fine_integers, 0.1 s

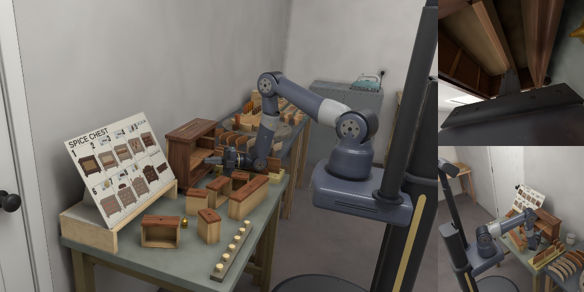R 618 -36 110, 89 46 0, 0 0 -100, 0. Base. Camera 106 1233 685, 32 -88 -35, -93 -36 5
61787,-3633,11029,-13947,8517,-8512,0,0,0,0

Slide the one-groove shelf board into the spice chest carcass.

62453,-3689,11107,-13941,8532,-8557,8,-6,1,1
